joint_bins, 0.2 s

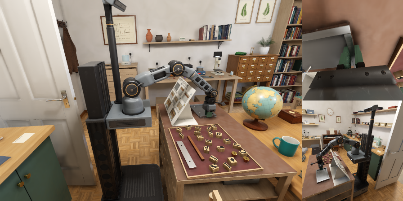R joints -7 64 67 1 48 4, 630 78 24, 1 1 -100, 6 -100 -1, 14. Torso joints 578. Base. Camera 152 -907 574, 3 93 -38, 100 -5 -3

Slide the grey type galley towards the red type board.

135 129 125 128 131 118 18 128 128 128 128
